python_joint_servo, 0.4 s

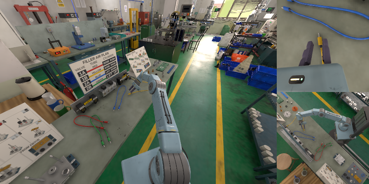R joints 18 72 23 44 -5 104 32, 724 18 48, -16 78 -61, 98 19 0, 26. Torso joints 499. Camera 20 159 644, 71 -23 -66, -31 -95 0
arm.servo_j([0.317, 1.252, 0.398, 0.762, -0.090, 1.817, 0.566])
arm.gripper.move(0.026)
torso.move(0.499)

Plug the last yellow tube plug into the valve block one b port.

arm.servo_j([0.305, 1.289, 0.397, 0.779, -0.098, 1.798, 0.526])
